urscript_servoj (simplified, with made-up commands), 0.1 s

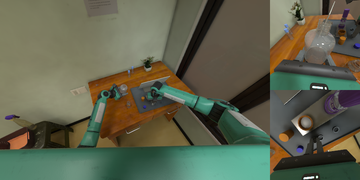R joints 47 31 -74 86 -125 80 57, 569 -164 30, 0 0 -100, -7 -100 0, 11. L joints 13 1 -6 82 53 -53 102, 669 79 82, 57 -68 -46, -82 -51 -27, 59. Torso joints 725. Base. Head -1 52. Camera 131 -2 776, 62 -1 -79, -2 -100 0
right: servoj([0.8260, 0.5433, -1.2908, 1.4949, -2.1885, 1.3950, 0.9891])
right: rq_move(229)
left: servoj([0.2215, 0.0194, -0.0992, 1.4399, 0.9263, -0.9322, 1.7798])
left: rq_move(117)
set_torso([0.725])
set_base([0.000, 0.000, 0.0000])
set_head([-0.0187, 0.9033])

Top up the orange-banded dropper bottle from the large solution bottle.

right: servoj([0.8257, 0.5446, -1.2908, 1.4983, -2.1890, 1.3956, 0.9910])
right: rq_move(236)
left: servoj([0.3253, -0.0204, -0.0522, 1.2559, 1.0887, -0.9978, 1.8033])
left: rq_move(131)
set_base([0.000, 0.000, 0.0003])
